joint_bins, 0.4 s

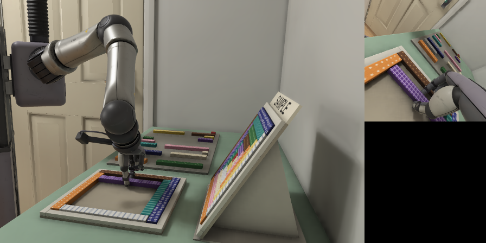R joints 125 46 -65 86 -118 82 15, 219 -512 20, -1 1 -100, 63 78 0, 7, tips 13 26 105, 13 54 105, 5 37 53, -8 36 47. Torso joints 721. Base. Camera 18 -1165 302, 46 87 -19, 89 -46 3

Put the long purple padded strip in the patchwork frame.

131 155 132 101 122 161 133 43 128 120 129 127 135 129 128 128 128 128 128 128 128 128 128 128
